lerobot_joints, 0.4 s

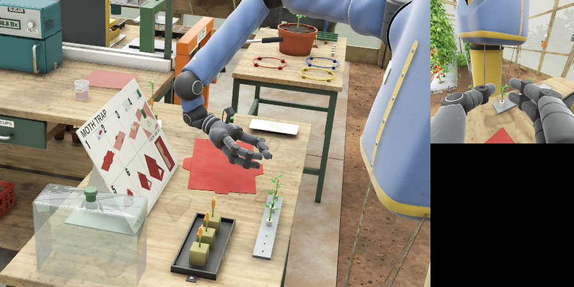R joints 89 56 -127 106 -65 69 79, 412 -272 117, -76 63 -17, 64 77 0, 25, tips 0 -24 177, 15 23 178, -15 23 178. Torso joints 784. Base. Camera 507 1309 879, 2 -91 -42, -100 -5 7
{"j1.pos": 89.0, "j2.pos": 56.5, "j3.pos": -126.7, "j4.pos": 106.3, "j5.pos": -64.6, "j6.pos": 69.2, "j7.pos": 79.3, "grip.pos": 16, "thumb_x.pos": 0.0, "thumb_y.pos": -24.4, "thumb_z.pos": 176.7, "index_x.pos": 15.2, "index_y.pos": 23.0, "index_z.pos": 178.0, "middle_x.pos": -15.2, "middle_y.pos": 23.2, "middle_z.pos": 178.0, "t1.pos": 784.4, "forward.pos": 0.0, "left.pos": 0.0, "turn_left.pos": 0.0}

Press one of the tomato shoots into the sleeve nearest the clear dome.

{"j1.pos": 82.9, "j2.pos": 53.9, "j3.pos": -125.5, "j4.pos": 101.4, "j5.pos": -65.1, "j6.pos": 67.2, "j7.pos": 75.1, "grip.pos": 16, "thumb_x.pos": 0.0, "thumb_y.pos": -24.1, "thumb_z.pos": 176.7, "index_x.pos": 15.2, "index_y.pos": 22.7, "index_z.pos": 177.9, "middle_x.pos": -15.2, "middle_y.pos": 23.3, "middle_z.pos": 177.9, "t1.pos": 784.1, "forward.pos": 0.0, "left.pos": 0.1, "turn_left.pos": 0.0}
